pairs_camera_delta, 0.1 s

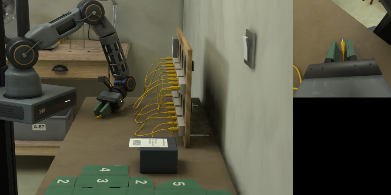R -187 62 1969, -50 64 -59, -83 -15 55, 23. Base. Camera 568, 1 -97 -25

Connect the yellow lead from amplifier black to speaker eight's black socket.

position x=+0 y=+2 z=+1 rotation rx=+0.3 ry=+0.0 rz=+0.0 grip=-23 | base forward=+0 left=+0 turn_left=+0.0
